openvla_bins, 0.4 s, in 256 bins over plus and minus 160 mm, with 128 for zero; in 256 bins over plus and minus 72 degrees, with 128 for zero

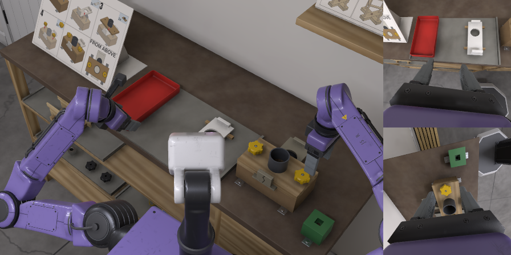R 319 86 1294, 0 68 73, -66 55 -52, 61. L -178 -27 1391, 31 12 94, 70 64 -32, 64. Base. Camera 1199, 1 -68 -73

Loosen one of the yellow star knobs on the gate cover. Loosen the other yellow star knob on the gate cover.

123 128 140 128 128 128 146 181 127 129 130 132 170 146 128 128 128
